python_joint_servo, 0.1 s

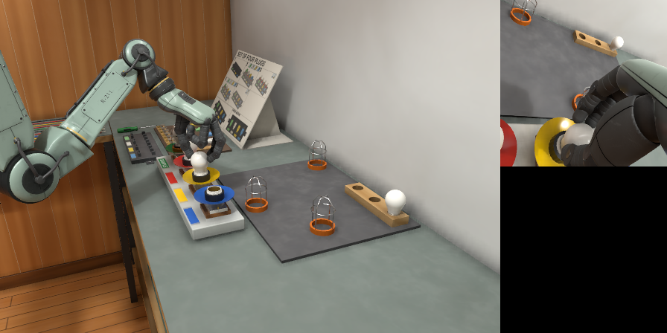R joints -44 2 124 -34 -105 49, 457 220 133, 0 0 -100, 94 -35 0, 33, tips 25 31 149, 31 79 149, 9 86 150, -14 52 68. Torso joints 683. Base. Camera 419 -762 512, 15 91 -39, 98 -17 -3
arm.servo_j([-0.765, 0.042, 2.157, -0.597, -1.831, 0.857])
arm.gripper.move(0.033)
arm.move_thumb(0.025, 0.031, 0.149)
arm.move_index(0.031, 0.079, 0.149)
arm.move_middle(0.009, 0.086, 0.150)
arm.move_ring(-0.014, 0.052, 0.068)
torso.move(0.683)
base.move(0.000, 0.000, 0.000)

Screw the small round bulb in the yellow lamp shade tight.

arm.servo_j([-0.766, 0.046, 2.161, -0.599, -1.843, 0.852])
arm.gripper.move(0.034)
arm.move_thumb(0.025, 0.030, 0.149)
arm.move_index(0.031, 0.080, 0.149)
arm.move_middle(0.008, 0.086, 0.150)
